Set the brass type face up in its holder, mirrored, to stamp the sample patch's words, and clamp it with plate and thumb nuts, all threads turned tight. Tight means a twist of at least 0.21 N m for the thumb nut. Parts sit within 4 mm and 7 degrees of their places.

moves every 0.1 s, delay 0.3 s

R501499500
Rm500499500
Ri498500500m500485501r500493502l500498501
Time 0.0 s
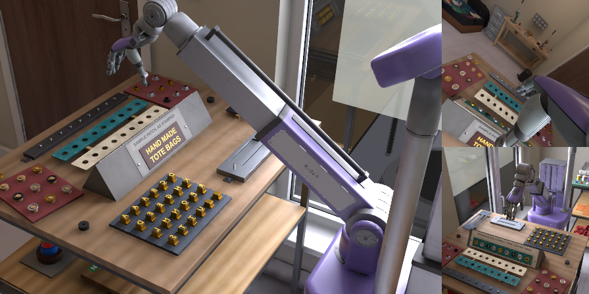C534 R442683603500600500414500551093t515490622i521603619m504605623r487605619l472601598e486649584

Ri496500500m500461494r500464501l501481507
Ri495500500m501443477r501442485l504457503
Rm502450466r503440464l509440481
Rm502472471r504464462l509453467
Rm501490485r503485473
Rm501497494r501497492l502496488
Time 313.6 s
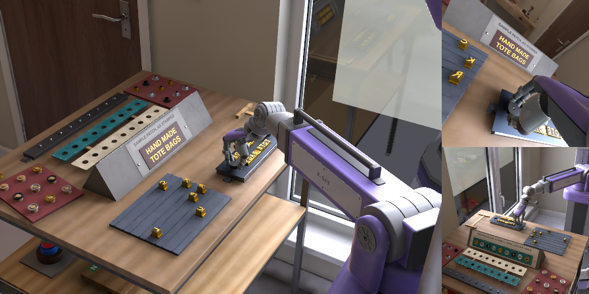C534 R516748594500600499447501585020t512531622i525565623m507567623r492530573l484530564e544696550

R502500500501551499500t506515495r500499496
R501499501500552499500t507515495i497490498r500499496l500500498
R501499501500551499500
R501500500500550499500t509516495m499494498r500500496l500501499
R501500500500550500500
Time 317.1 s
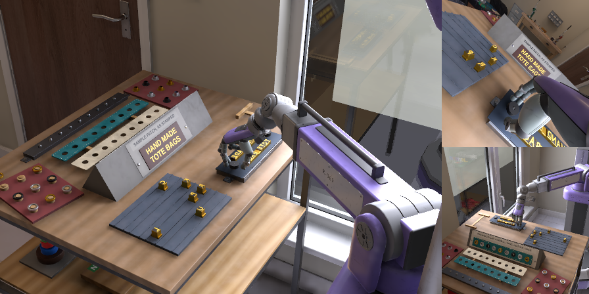C534 R516748594501600501402501521034t515523622i523572623m506572623r492531578l482532570e552696568

R500500500
Rt500501500i500497500m500499500
Rt500505500i500494500m500496500
Rt500505500i500493500m500495500
Rt500505500i500493499m500495500
Rt500505500i500498500m501500500
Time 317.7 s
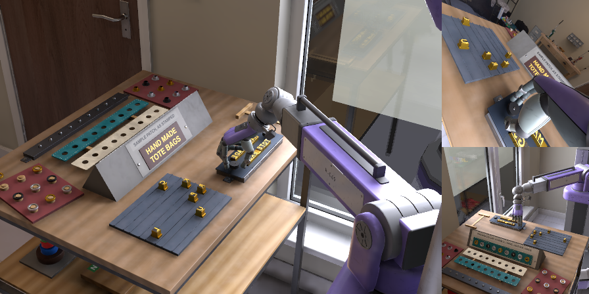C534 R516748594500600500400500509027t515526622i523567623m506569623r492531578l482532570e553697572

Rt500505500m500501500
Rt501510497i499493499m500494498r500500499
Rt502522491i498485496m499486495r500499496l501499497
Rt504533483i497479493m499480491
Rm499482492r500499496l502499496
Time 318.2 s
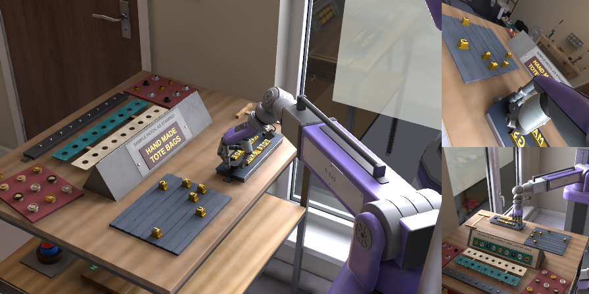C534 R516748594500600500400500509021t515530622i524565623m506567623r492531578l482532570e553697572

Rt504533483i497479493m499482492r500499496l502500496
Rr500499496l502500496
Rr500499496l501499496
Ri496479494r500499496l500499496
R501499500500502500500r500499496l500499496
R501499500500505500500r500499496
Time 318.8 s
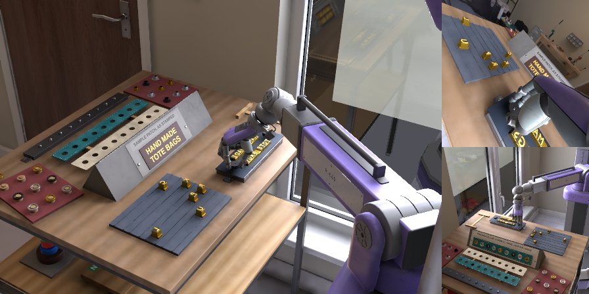C534 R516748594500600500400500509018t515531622i525564623m504565622r492529572l484531563e553697572

R501499500500509500500r500500496l500501498
R501499500500513500500
R501499501500514500500
R501499501501514500500r500500497l501500500
R501499501501513500500
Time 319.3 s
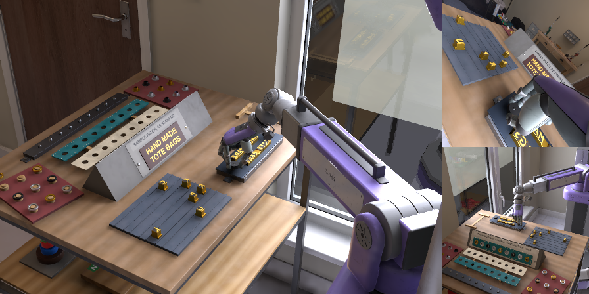C534 R516748594500600499402500519018t514531622i524563623m504565622r492528566l483531558e553697569

R502499502500511500500t509534483
R502499502500510500500
R502499502501510500500
R502499502501510500500t512534482i496482494r499501498
R502499502500510500500
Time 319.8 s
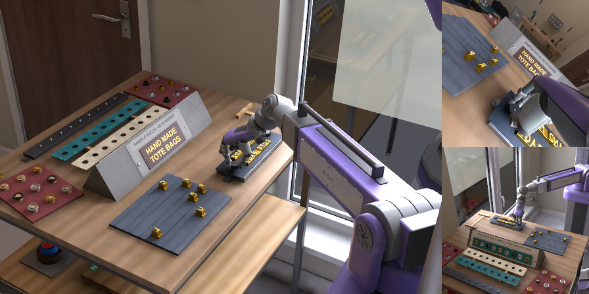C534 R515748594500600499409500541017t510531621i524561623m504565622r492528565l483531557e552697563

R502499502500510500500
R502499502500510499500
R502499502501510499500
R502499502501510500500t511533483i496479493
R503499502500510500500
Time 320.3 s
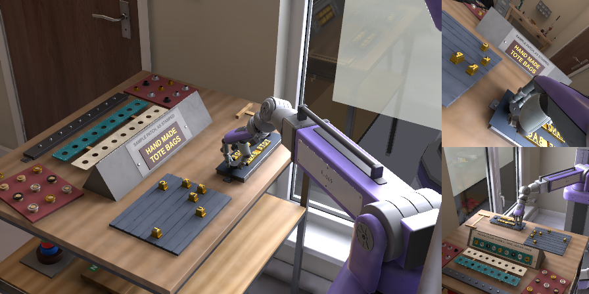C534 R516748594500600499416500555018t512531621i524563623m504565622r492529564l483531557e551697559

R503499502500510500500
R503499502501511500500
R503499502500511500500t514534482m501481492
R503499502500511499500
R503499502500511499500
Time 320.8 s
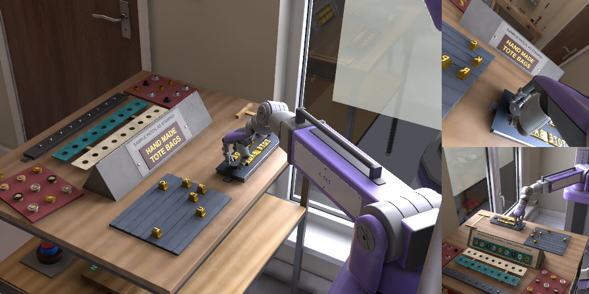C534 R515748594500600500426500567017t510531621i525562623m505566623r492529564l483531557e549697555

R503499501500511500500
R503499501500510500500
R503499501501510499500t515534482i495478492
R503499502501511499500
R503499502500511500500
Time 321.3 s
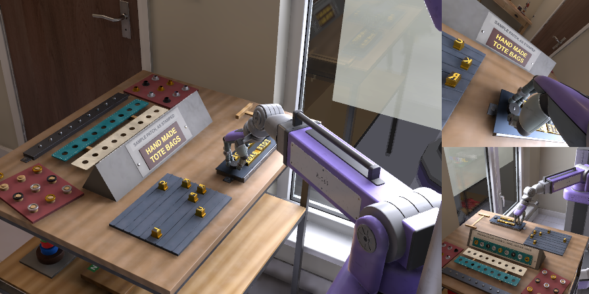C534 R515748594499600499440500580018t511531621i525562623m507566623r492529564l483531557e547697552

R503499501500511500500t517535481
R503499501500511499500
R503499501500511499500
R504499501500511500500
R505499502500511500500t509533482m498479490
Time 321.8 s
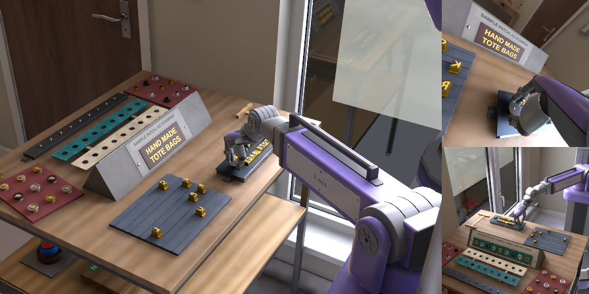C534 R515748594500600500453500588018t511531621i526562623m508566623r492529564l483531557e544697549

R506499502500508499500t500526487m498478490
Rt491509495i497486495m498483492
R507499498
hold
Rt491512495i496483494m497481492
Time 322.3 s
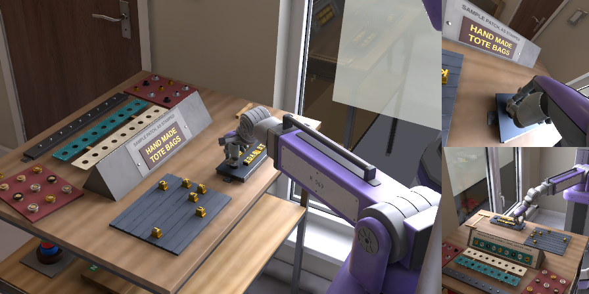C534 R514748595500600500467500594000t529552613i524558622m509563622r492529564l483531557e541697548

hold
Rt491512494i496482494
Rt491513493i496480493m499479491
Rt493513492m500478490
Rt492508496i496485494m501483492r500500501l500500502
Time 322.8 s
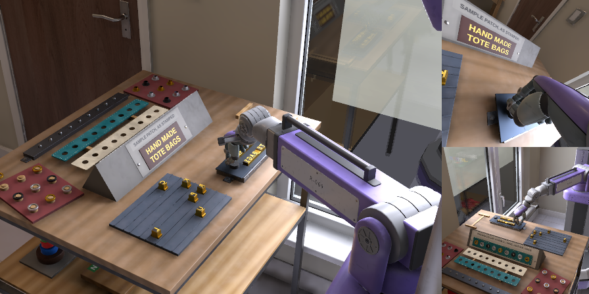C534 R515748595500600500467499594000t530553614i525559622m505563623r492529564l483531557e541696548

Rt489492504i497497499m503496497r500500503l501499505
Rt487475508i498510501m504509500r499502508l500501511
Rt486469508i499512500m501512500r499501507l499502512
Rt483463509i499512500m501512501
Rt480461508i499506500m502506500r500501503l500501505
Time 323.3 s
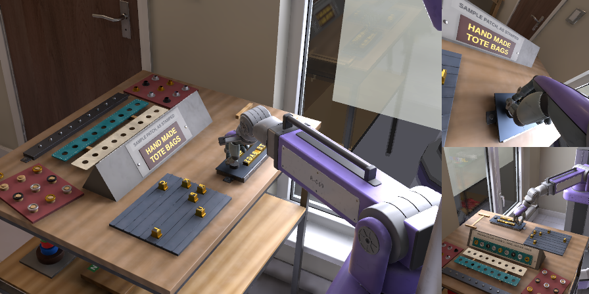C534 R515748595500600500467499595000t531552613i525562623m505563622r492529569l483530561e541696548

Rt478458507m501501500r500501503
Rt475455506i500499500
Rt480475501i500499500
Rt500508500
Rt508518501
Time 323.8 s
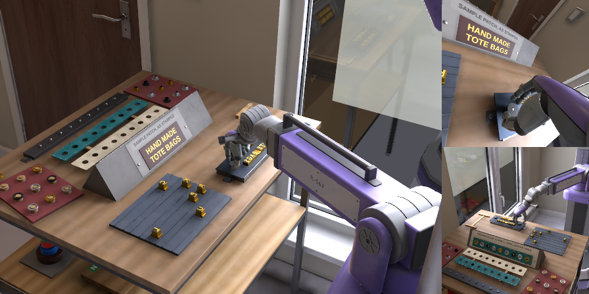C534 R516748594500600500468500595052t508505621i524573623m507572622r491531578l482532570e542696548

Rt509516500
hold
R501500500500490500500m499502501
R500500500499473500500m499503501
R500499500499463500500
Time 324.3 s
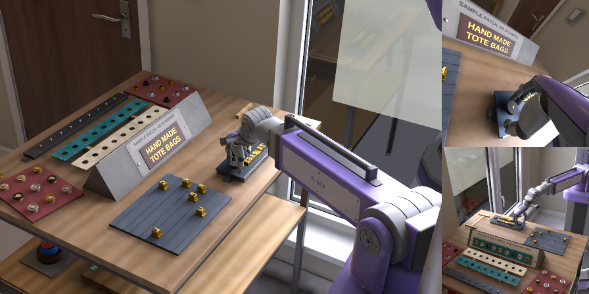C534 R516748594500600500467500595035t515521622i524572623m507571622r491531578l482532570e542697548

R500498500500460501500t500499500i500501500m500499500
R500498500500469501500t500501500
R500499500500485501500t501506499i500497500m500496499r500500499l501500500
Rt500501500i500499500m501499500r500501500l500501501
R500500499t500504499i500498500m500497499r500500499
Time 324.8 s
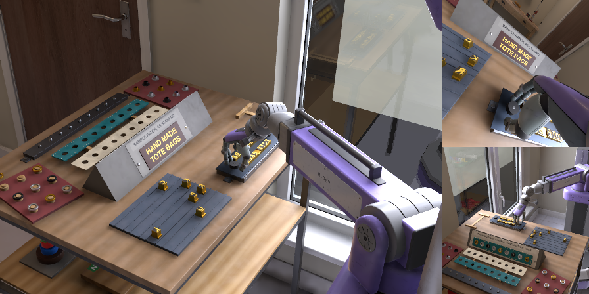C534 R516748594501600500422501562036t515522622i524573623m506572623r491531578l482532570e550696557

Rt500498501i500501500m501500500r500500501
Rt500501501i500497500m500497500
Rt500503501i500496500m500496500l501500500
Rt500505500i500496500m500496500r500500499
Rt500505500i500496500m500501500
Rt500505500i500495500m500501500
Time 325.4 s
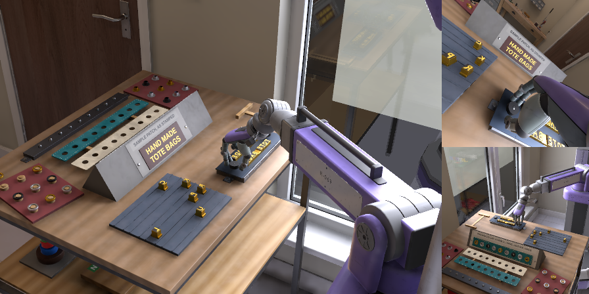C534 R516748594500600500420500560028t515526622i524569623m506568623r491531579l481533571e551697558

Rt500501500i500501500
Rt501513496i499493499m500492498r500499498l501500499
Rt503525489i498486496m499485495r500499496l501499496
Rt504533483i497480494m499482492r500499496
Rt502524489i498486496m499488495r500499496l502499496
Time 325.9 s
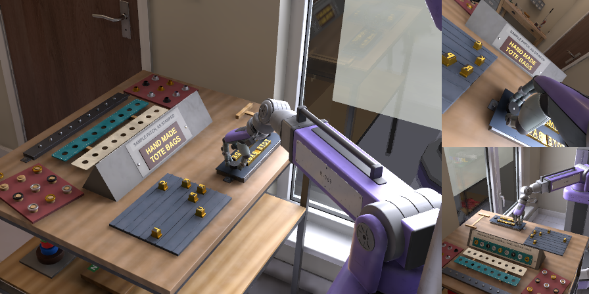C534 R516748594500600500420500560022t515531622i524567623m506568623r492531578l482532570e551697558

Rt502522491i498487497m500489496r500499496l502500496
Rr500499496l502500496
Rr500499496l501499496
Rt502522490r500499496l500499496
hold
R500499500500501500500r500499496l500500498
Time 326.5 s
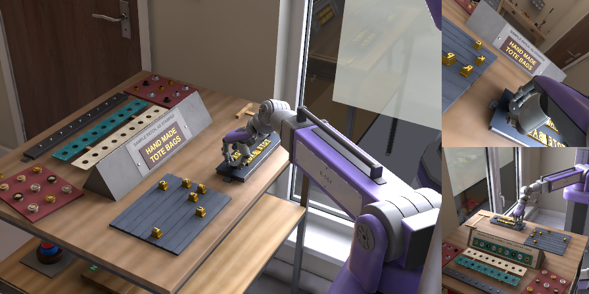C534 R516748594500600500420500560019t516532622i524566623m506566623r492529571l484531561e551697558

R500499500500504500500
R500499500500508500500r500500496l500501498
R501499500500512500500
R501499500500514500500
R501499501500514500500t504524490i498487496m499488495r500500497
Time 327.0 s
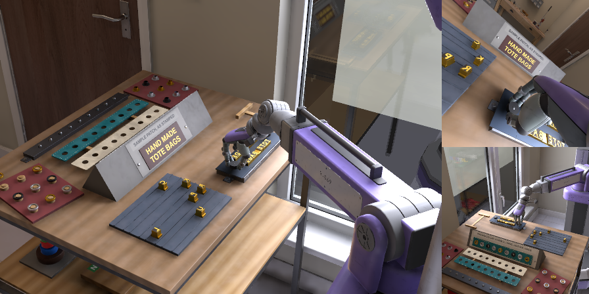C534 R516748594500600500425500566019t514531621i524565623m506566622r492528566l483531557e550697556

R501499501500513500500t506527488i497485496m499486494
R502499501500511500500t508530485i497484495m499484493
R502499501500510500500t509532484m499483493
R502499501501510499500t510532484
R502499501501510499500t511532484i496484495
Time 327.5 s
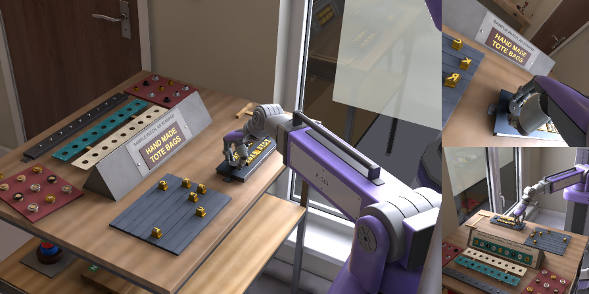C534 R516748594500600499441500580018t511532621i525564623m506566623r492528564l483531556e547697552

R502499501500510500500
R503499502500510500500t514532484m500482492
R503499502500510500500
R503499501500510500500
R503499501500510499500t516532483
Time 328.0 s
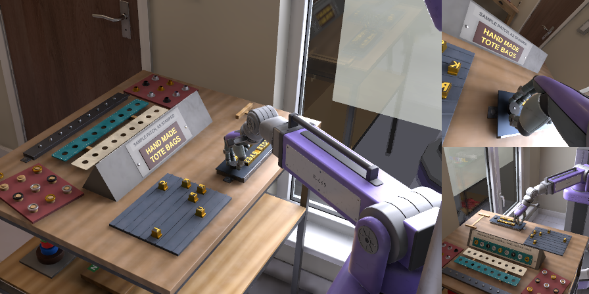C534 R515748594500600500455500589018t509532621i525563623m506566623r492528564l483531556e544697549

R502499501500508499500i496482494m499484493
hold
R501499500
Rt516532483i496481494m499486494
hold
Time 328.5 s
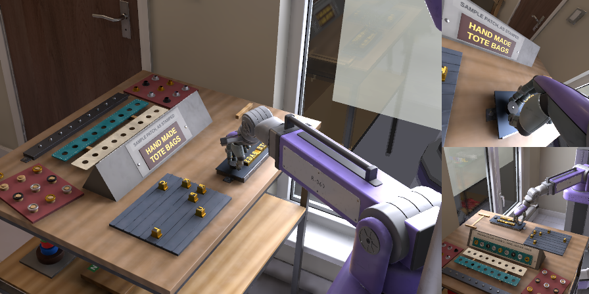C534 R516748595500600500467500594017t510532621i525565623m507564622r492528564l483531556e542697548

hold
Rt514527487i496484495m499489495
Rt506511497i498494499m499496499r500500499
Rt500499500i501500500m500501500r500500501
Ri501500500r499500500
Ri500501500r500500499
Rt501500500m500501500r500500499
Rt501498500i499502500m500503500
Rt502493500i499506500m500506500r500500503l500500502
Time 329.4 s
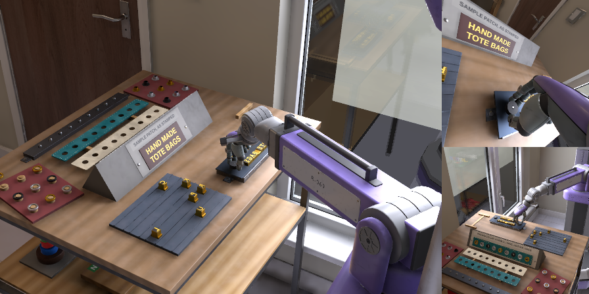C534 R516748595500600500467500595022t510530621i525568623m507566622r492528564l483531556e542697548

Rt504491500i499508499m500507500r500501506l500499506
Rt503494500i499505499m500504500l500500510
Rt502498501i499501500r499502508l500500505
Ri500498500m499503501l500500503
Rt501501500r499502504l500501502
Rt501501500m499504501r500501503l500502506
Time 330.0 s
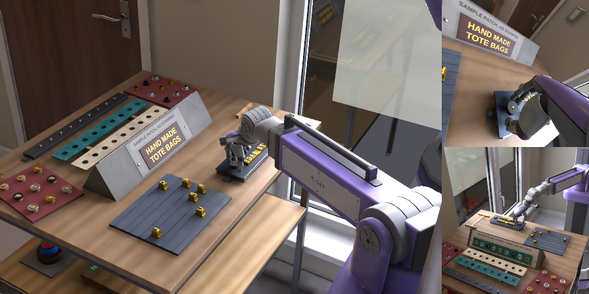C534 R516748594500600500468500595036t514522621i524575622m507571622r492529571l483531564e542697548

hold
R501500501500498500500m500504501
R501500500499486500500
R501500500499472500500m500505502
R501499500500464501500m500502501l500500501
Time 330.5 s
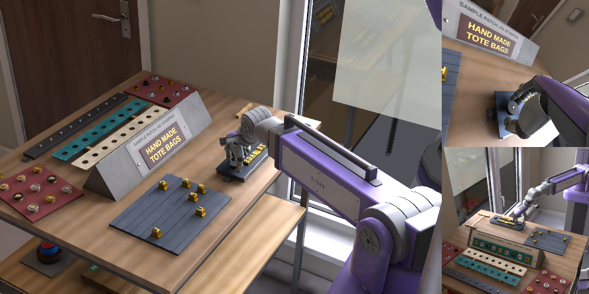C534 R516748594500600500467500594034t515523622i524573622m506572622r492531578l482532569e542697548

R500498500500461501500m500498500
R500498500500461501500m500497499
R500499500500463501500t500501500i500501501m500496499
R500499500500475501500
R500500500t501507499i499498500m500496499r500500498l500500499
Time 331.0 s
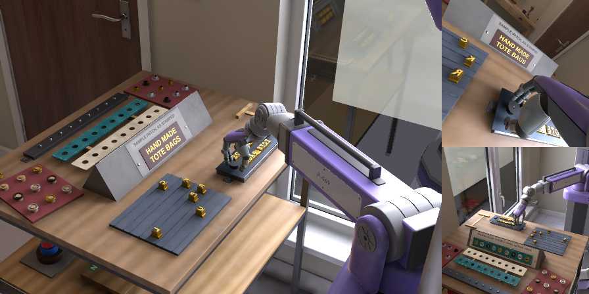C534 R516748594501600500423501563036t515523622i524573622m506575624r492531578l482532570e551696558

R500500500499498500500t500501500i500498500m500499500r499500500l500500501
Rt500499500
hold
Rt500501500i500497500m500499500
Rt500504500i500494500m500495500r501500499
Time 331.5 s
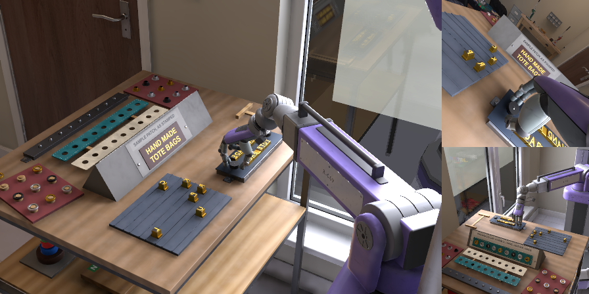C534 R516748594500600500408501538030t515526622i524572623m506571623r491531578l482532570e552697564

Rt500505500i500493500
Rt500504500i500493499m500495500
Rt500504500i499498500m500500499
Rt500505499i499494499m500497499
Rt502521492i498486497m500488496r500499496l501500498
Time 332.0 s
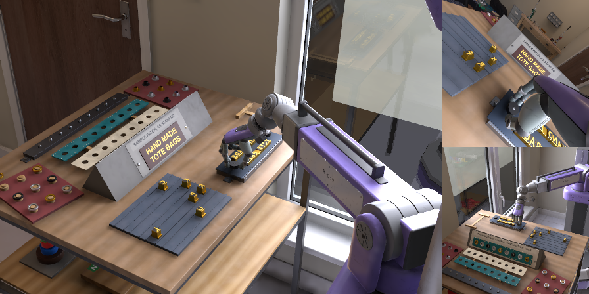C534 R516748594500600499408501538023t515528622i524566623m506567623r492531578l482532570e552697564

Rt505535482i497477493m499480492l502499496
Rt506539477i496475491m499478489r500499496
Rt505533483i496479494m499482492r500499496l502499496
Rt504527487i496483495m498485493r500499496l501499496
Rr500499496l501499496
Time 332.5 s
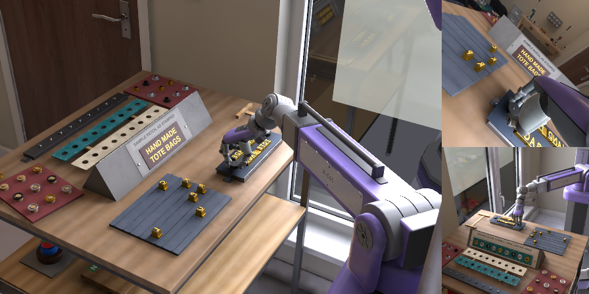C534 R516748595500600500408500538018t515531621i525564623m508565623r492530575l483531566e552697564

Rt505528487r500499496l501499496
Rt506533483i496479494m500482492r500499496l501500497
R501499500500502500500t507537479i496477492m500480490r500499496l501500498
R501499500500505500500t507538478i495476492m499479490r500499496l500501498
R501499499500509500500t507537479i494478492m499480490r500499496
R501499500501513500500m500480491l500501499
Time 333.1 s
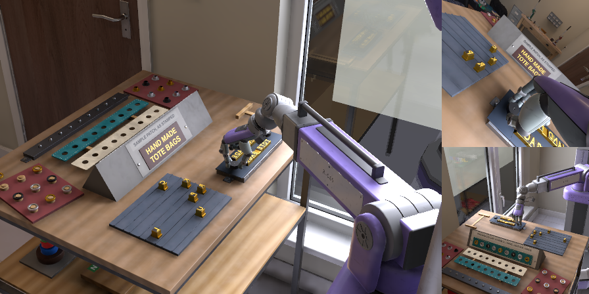C534 R516748594500600499408500539018t514531621i526563623m506565622r492529569l484530560e552697564

R501499501501514500500t510538478i497475491m502480490r499500497l500501499
R501499500500514500500
R501499500500513500500
R502499500500512499500
R502499500500511499500
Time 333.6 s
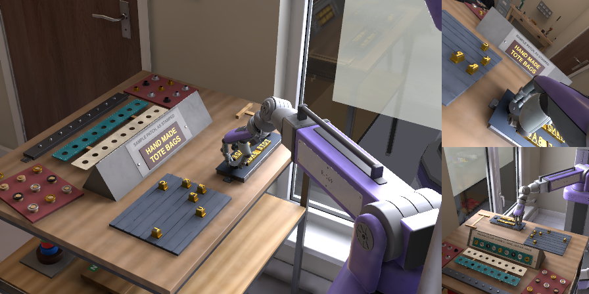C534 R516748594500600500417500555019t511531621i519566623m506565622r492528565l483531557e551697559

R503499501501511500500
R503499501501511500500
R503499501500511500500
R502499500500511500500t513539477i502473491r500501498
R502499500500511499500
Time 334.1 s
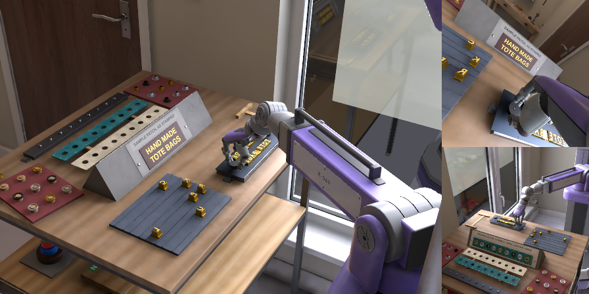C534 R516748594500600500430500572019t510531621i518566623m507565622r492528565l483531557e549697555

R502499500500511499500
R503499500500511500500
R503499499500511500500
R502499499500511499500
R502499499500511499500
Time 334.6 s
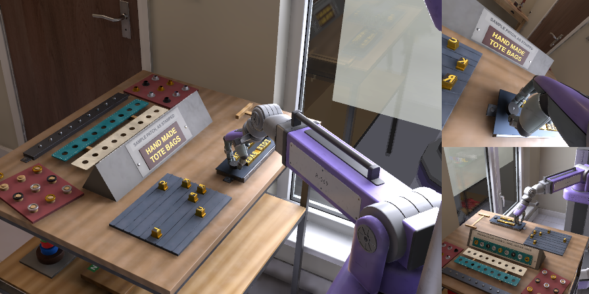C534 R516748595500600500444500583019t509531621i518565623m507565622r492529564l483531557e546697552

R503499499500511500500t517538477m498479490
R503499499500511500500
R503499499500511499500t519538477m497478489
R502499499500508499500
Rt513537479i501475492m497482491
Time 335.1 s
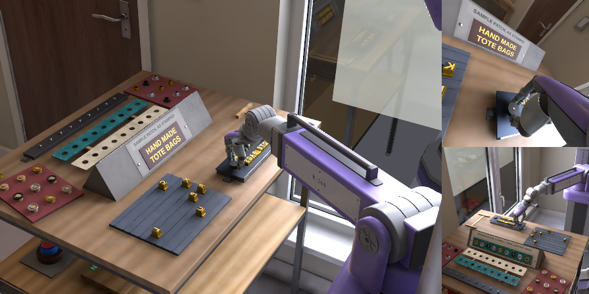C534 R516748595500600500461500592018t507532620i519565623m509564622r492529564l483531557e543697549

hold
hold
hold
Rt513534483m498484493
Rt506516494i502488497m499493497r500500499
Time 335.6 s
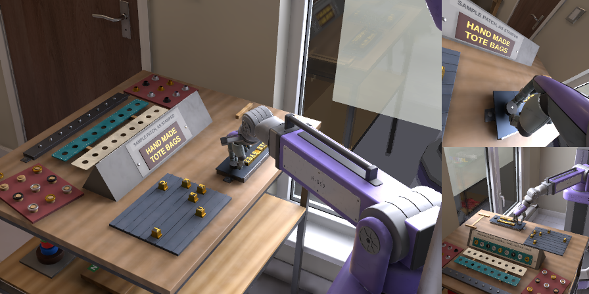C534 R516748595500600500467500595016t508533620i518564623m507562621r492529564l483531557e542697548

Rt500499500i501500500m500501500r500499500
Ri500501500r499500500
R500499498m501501500r500501500
Rt501500500i499500500m501500500r500500499
Rt501498500i499500500m501501500r500500499
Rt502493500i499504499m501505500r500500502l500500502
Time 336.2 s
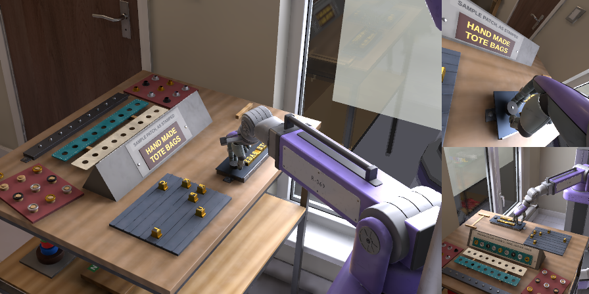C534 R516748595500600500468500595020t507531620i518568623m507565622r492529565l483531557e542697548

Rt504491501i501507500m500508501r500501505l500500508
Rt505494501i503506500r500501505l500500506
Rt504498501i503502500l500501508
Rt503500500i502499499m499501500r499501503l500501505
Rt502500500i502498499m499501500r499501503l500502504
Rr499501503l500501502
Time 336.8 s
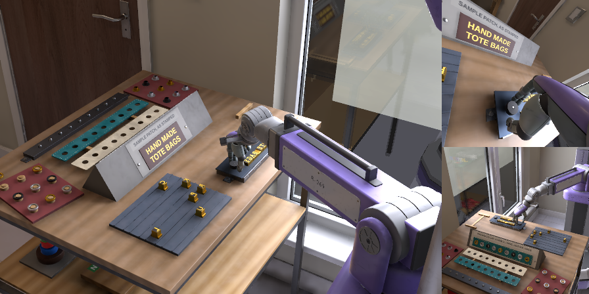C534 R516748594500600500468500595035t513522621i521574624m507572623r492530570l482531564e542697548

Ri502500500m499502500r500501503l500501502
Rr500501503
hold
Rm500503501r500500502l501500501
R501498500l501500503
R501496500
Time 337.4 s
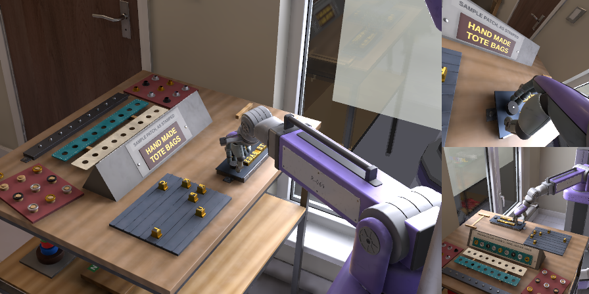C534 R516748594500600500467500595034t515523621i524573623m506572622r491532577l482533568e542697548

R501492500l500500501
R501489500t500499501i500501500m500504501l500500501
R500486500t500495500i500505500m500505500
R500484500t500492500i500508500m500507499
R500475500t500490500i500510500m500508499
R500462500t500492500m500506500
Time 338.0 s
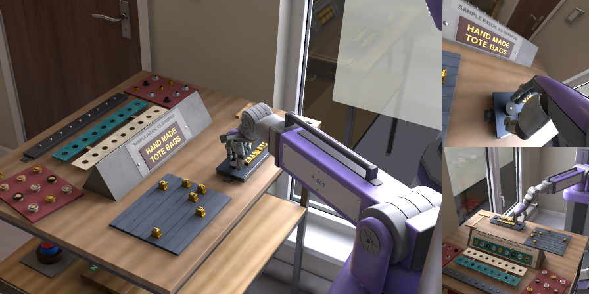C534 R516745594500600500468500595037t515522622i524573623m506575623r492531578l482532570e542693548

R500454500i500504500
R501453500
R501462500m500501500
R500475500
R500487500
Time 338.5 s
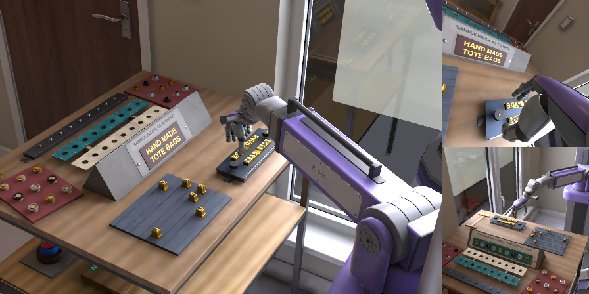C534 R516727595500600500468500595058t514511622i524584623m506584623r492531578l482532571e542678548

hold
hold
hold
hold
hold
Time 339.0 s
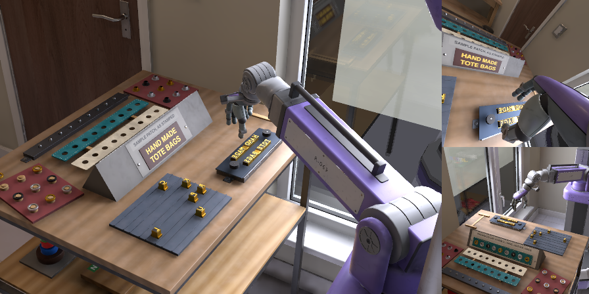C534 R516718595500600500468500595059t515511622i524585623m506585623r492531578l482532571e541672548

hold
hold
hold
hold
hold
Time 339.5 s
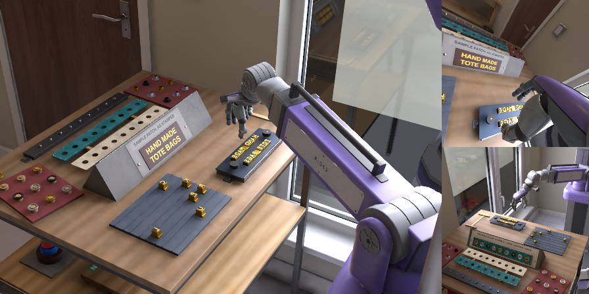C534 R516718595500600500468500595059t515511622i524585623m506585623r492531578l482532571e541672548

hold
hold
hold
hold
hold
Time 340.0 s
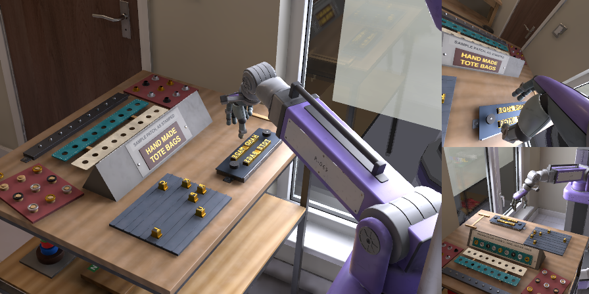C534 R516718595500600500468500595059t515511622i524585623m506585623r492531578l482532571e541672548

done
